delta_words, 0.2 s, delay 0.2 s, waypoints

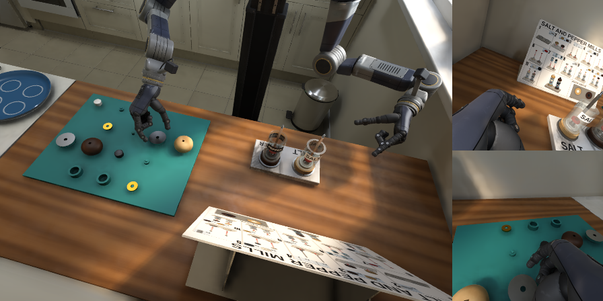R -173 562 453, 31 88 -35, -76 1 -65, 40, tips 15 9 125, 15 85 125, 7 44 74, -10 40 66, -21 39 59. L 457 512 429, -86 50 -10, -11 0 99, 72, tips 15 12 123, 15 -106 124, 6 -44 74, -10 -40 66, -22 -39 59. Base. Camera 1463, 6 82 57, 100 -7 0

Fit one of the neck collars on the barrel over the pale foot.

R left 1 down 24 near 1 tipaway 0t500500500i500500500m500500500r500500499l500500500 L right 0 tipright 1 close 1t500500500i501500500m500500500r500500500l500500501 B500500500
